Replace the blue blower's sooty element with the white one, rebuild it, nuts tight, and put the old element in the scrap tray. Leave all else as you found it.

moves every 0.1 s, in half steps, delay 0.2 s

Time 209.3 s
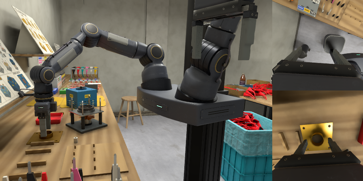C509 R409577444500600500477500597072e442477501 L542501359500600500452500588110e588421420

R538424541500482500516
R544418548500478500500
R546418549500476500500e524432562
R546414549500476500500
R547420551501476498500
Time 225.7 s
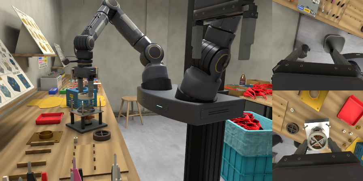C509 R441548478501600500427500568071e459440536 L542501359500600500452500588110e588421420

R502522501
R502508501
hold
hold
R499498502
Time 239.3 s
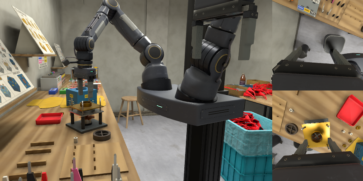C509 R440546479500600500427500569070e460439536 L542501359500600500452500588110e588421420

R435500581500500500460
R430506587
R435520581500500500460e489522536
R443548569502500501474e473536528
R455574554
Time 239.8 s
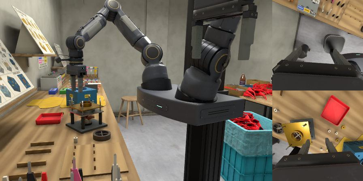C509 R424546498500600500427501569046e462439546 L542501359500600500452500588110e588421420

R473592535
R484596522
R490582516
R492560510
R497538508
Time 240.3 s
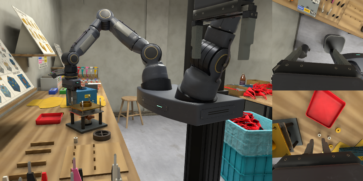C509 R415564508501600500427500569027e453451549 L542501359500600500452500588110e588421420

R499520504
hold
hold
hold
hold
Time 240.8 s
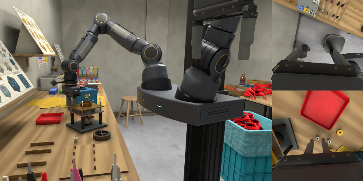C509 R414573509500600500427500569027e449456549 L542501359500600500452500588110e588421420

hold
R503498499
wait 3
R500514500
R500530500
R502538501
R502534501
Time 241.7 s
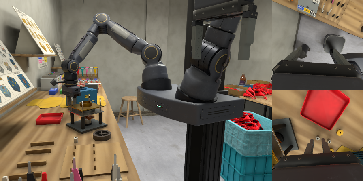C509 R414574509500600500427500569027e448457548 L542501359500600500452500588110e588421420

R502524501
R502516501
hold
hold
hold
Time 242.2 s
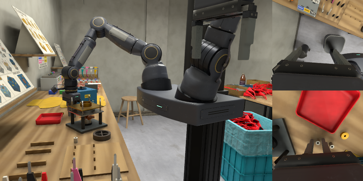C509 R414582509500600500427500569027e445462546 L542501359500600500452500588110e588421420

R502500501498500499473
hold
hold
hold
hold
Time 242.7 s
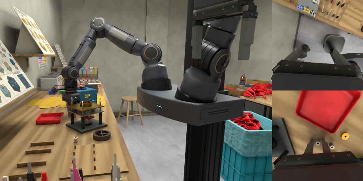C509 R414582509500600500427501569023e445462547 L542501359500600500452500588110e588421420

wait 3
R502480501
R503458499
R508442496e524464511
R516436491e526460510
R528424480e537448505
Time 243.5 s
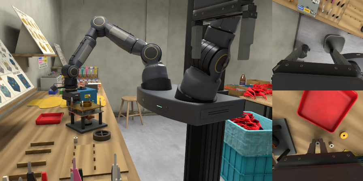C509 R414579509500600500427501569014e446460547 L542501359500600500452500588110e588421420

R540410472e545438499
R548406468e551436499
R551404465e554438498
R559412460500500500500e553446496
R568426452
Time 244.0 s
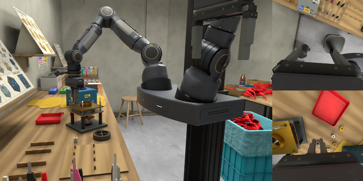C509 R421559504500600500427500569014e456446548 L542501359500600500452500588110e588421420

R580450444
R586474438
R592490435
R589498437
R577500447
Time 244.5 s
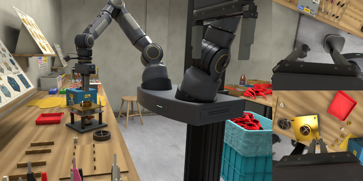C509 R439543491500600500427500569014e467435545 L542501359500600500452500588110e588421419

R559500460
R539502476
R519504490
R505504498
R502502501
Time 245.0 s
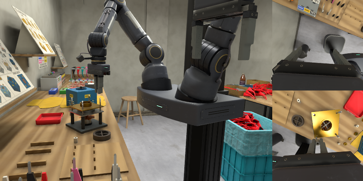C509 R456543478500600500427500569014e468433537 L542501359500600500452500588110e588421420

hold
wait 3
R501500503
R501500504
hold
hold
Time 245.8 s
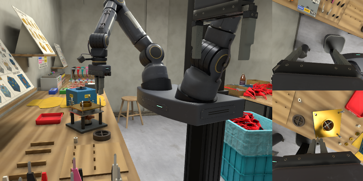C509 R457544478500600500427500569014e467433536 L542501359500600500452500588110e588421420

hold
R502500501
R502504501
R501508503
R503510503
R503510503
R502510501
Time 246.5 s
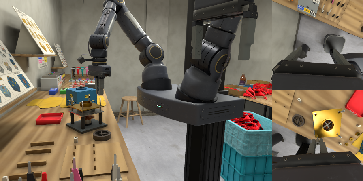C509 R457545478500600500427500569014e467433536 L542501359500600500452500588110e588421420

R502510501
R502510501
R501510503
R501510503e488510498
R502512501
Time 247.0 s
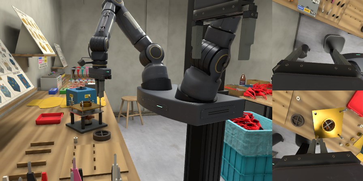C509 R457548478500600500427500569014e465434534 L542501359500600500452500588110e588421420

R501512503
R501512503
R501510503
R502510501
R501510503
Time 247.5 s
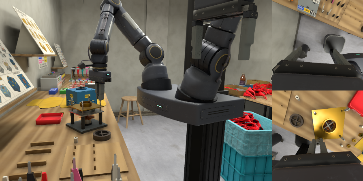C509 R457551478500600500427500569014e463436533 L542501359500600500452500588110e588421420

R501512503
R501498503
hold
hold
R502500501
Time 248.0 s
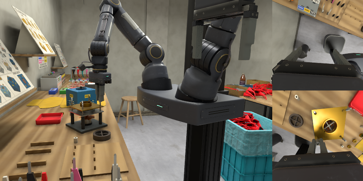C509 R457552478500600500427500569014e462437532 L542501359500600500452500588110e588421419

hold
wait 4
R500500500
R501500498
R501502498
R501502498
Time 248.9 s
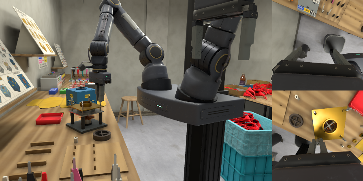C509 R457552478500600500427500569014e462437532 L542501359500600500452500588110e588421420

R500504500
R502506501
R501508503
R501510503
R501510503
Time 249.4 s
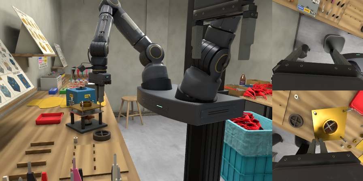C509 R457553478500600500427500569014e461437532 L542501359500600500452500588110e588421419

R501510503
R501510503
R502512501
hold
hold
